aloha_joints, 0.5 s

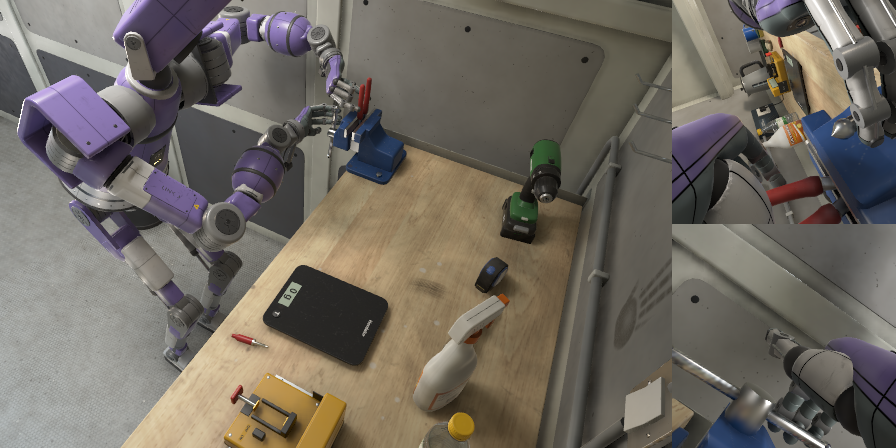R joints 80 -11 -89 95 -7 -28 -34, 346 387 961, 75 66 -4, -66 75 -6, 0, tips 64 96 79, 21 56 126, 4 54 126, -14 60 123. L joints 134 121 -101 124 144 -40 -141, 414 382 1051, 95 0 -32, 0 100 1, 29, tips 15 -17 124, 14 -77 125, 7 -45 63, -10 -43 55. Torso joints 381. Camera 808 -608 1693, -28 63 -72, 89 46 6
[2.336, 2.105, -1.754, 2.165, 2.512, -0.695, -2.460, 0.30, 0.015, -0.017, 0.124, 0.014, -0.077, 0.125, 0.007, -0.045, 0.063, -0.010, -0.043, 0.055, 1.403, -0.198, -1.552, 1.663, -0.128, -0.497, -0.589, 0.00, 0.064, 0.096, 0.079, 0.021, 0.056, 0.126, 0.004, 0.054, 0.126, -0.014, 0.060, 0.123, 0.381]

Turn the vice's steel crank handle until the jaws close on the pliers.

[2.333, 2.098, -1.756, 2.164, 2.509, -0.690, -2.456, 0.15, 0.018, -0.043, 0.118, 0.018, -0.052, 0.119, 0.007, -0.045, 0.062, -0.010, -0.043, 0.055, 1.370, -0.005, -1.557, 1.855, -0.149, -0.495, -0.598, 0.00, 0.065, 0.096, 0.079, 0.021, 0.057, 0.126, 0.004, 0.054, 0.124, -0.013, 0.061, 0.123, 0.381]
